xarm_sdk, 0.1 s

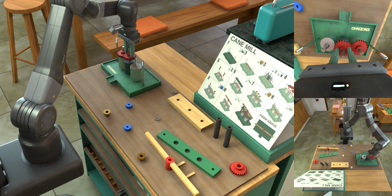R 612 270 155, 0 0 -100, -17 99 0, 27. Base. Camera -90 -961 1019, 43 65 -63, 84 -54 1
arm.set_servo_cartesian([612.3, 270.0, 155.4, -179.9, 0.1, -170.3])
arm.set_gripper_position(210)
base.move(0.0, 0.0, 0.0)

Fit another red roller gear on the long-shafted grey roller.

arm.set_servo_cartesian([612.3, 270.1, 144.6, -179.9, 0.1, -170.4])
arm.set_gripper_position(0)
base.move(0.0, 0.1, 0.0)
